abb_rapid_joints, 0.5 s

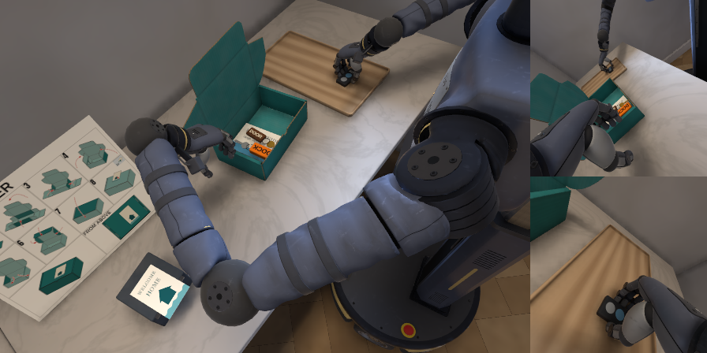R joints 7 72 -41 129 18 -64 77, 409 -322 21, 1 1 -100, 97 -24 0, 35, tips 16 20 124, 21 70 125, 3 70 125, -13 69 122, -27 65 109. L joints 60 48 -52 89 104 -88 -65, 511 214 169, 0 -1 -100, 17 99 -1, 54, tips 15 -12 125, 21 -81 125, 4 -81 126, -12 -81 121, -28 -84 110. Torso joints 686. Base. Camera 115 508 811, 36 -40 -84, -86 -50 -13
T_ROB_R: MoveAbsJ [6.9,71.9,-40.6,128.6,17.5,-64.0,77.3], vmax, fine, tool0;
T_ROB_R: g_MoveTo 34.7;
T_ROB_R: Set_thumb [16.0,20.0,124.1];
T_ROB_R: Set_index [21.5,69.9,125.2];
T_ROB_R: Set_middle [3.5,69.6,125.0];
T_ROB_R: Set_ring [-12.6,69.1,121.5];
T_ROB_R: Set_little [-27.4,65.4,109.3];
T_ROB_L: MoveAbsJ [59.7,48.0,-52.2,88.9,103.8,-87.8,-64.6], vmax, fine, tool0;
T_ROB_L: g_MoveTo 53.5;
T_ROB_L: Set_thumb [15.4,-12.4,124.6];
T_ROB_L: Set_index [21.2,-81.0,125.4];
T_ROB_L: Set_middle [3.5,-80.8,125.8];
T_ROB_L: Set_ring [-12.3,-81.3,121.2];
T_ROB_L: Set_little [-27.6,-83.5,109.5];
Set_torso [685.7];
Set_base [0.0,0.0,0.0];

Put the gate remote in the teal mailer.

T_ROB_R: MoveAbsJ [16.1,72.2,-37.9,133.4,30.7,-67.2,63.8], vmax, fine, tool0;
T_ROB_R: g_MoveTo 19.9;
T_ROB_R: Set_thumb [15.0,41.0,119.1];
T_ROB_R: Set_index [21.1,57.9,122.3];
T_ROB_R: Set_middle [3.7,63.1,123.0];
T_ROB_R: Set_ring [-12.0,65.8,120.9];
T_ROB_R: Set_little [-27.5,65.3,109.3];
T_ROB_L: MoveAbsJ [59.8,47.9,-52.2,88.6,103.8,-87.8,-64.7], vmax, fine, tool0;
T_ROB_L: Set_thumb [15.5,-12.8,124.5];
T_ROB_L: Set_index [21.1,-80.4,125.4];
T_ROB_L: Set_middle [3.5,-80.9,125.7];
T_ROB_L: Set_ring [-12.2,-80.7,121.2];
T_ROB_L: Set_little [-27.7,-83.4,109.5];
Set_base [-0.1,0.0,0.0];
